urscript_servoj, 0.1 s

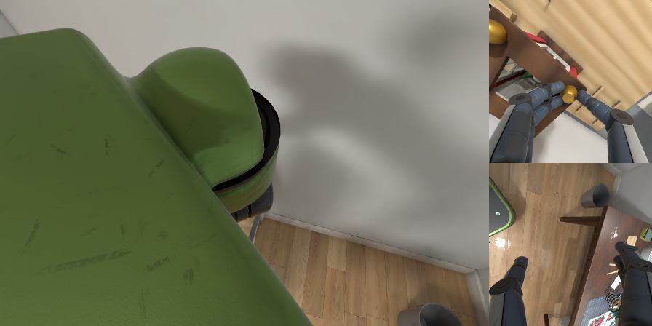R joints 21 -21 111 0 -105 -1, 339 -316 111, 40 -15 -90, 85 -31 43, 126, tips 0 -75 146, 12 74 147, -12 74 147. L joints 89 36 57 -37 -89 -96, 32 823 210, 4 -1 -100, -99 11 -5, 17, tips 0 17 145, 12 -18 147, -12 -17 147. Torso joints 842. Base. Head 68 55. Camera 59 72 998, 22 53 -82, 93 -38 0
servoj([0.3622, -0.3614, 1.9325, -0.0008, -1.8287, -0.0112]) # right
rq_move(0) # right
set_thumb([0.000, -0.075, 0.146]) # right
set_index([0.012, 0.074, 0.147]) # right
set_middle([-0.012, 0.074, 0.147]) # right
servoj([1.5516, 0.6237, 0.9876, -0.6496, -1.5499, -1.6673]) # left
rq_move(220) # left
set_thumb([0.000, 0.017, 0.145]) # left
set_index([0.012, -0.018, 0.147]) # left
set_middle([-0.012, -0.017, 0.147]) # left
set_torso([0.842])
set_base([0.000, 0.000, 0.0000])
set_head([1.1813, 0.9522])

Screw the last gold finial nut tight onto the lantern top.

servoj([0.3634, -0.3615, 1.9319, -0.0006, -1.8278, -0.0126]) # right
servoj([1.5848, 0.4944, 1.2063, -0.4523, -1.2089, -2.3525]) # left
rq_move(250) # left
set_thumb([0.000, 0.010, 0.143]) # left
set_index([0.012, -0.011, 0.145]) # left
set_middle([-0.012, -0.012, 0.144]) # left
set_base([0.000, 0.000, 0.0001])
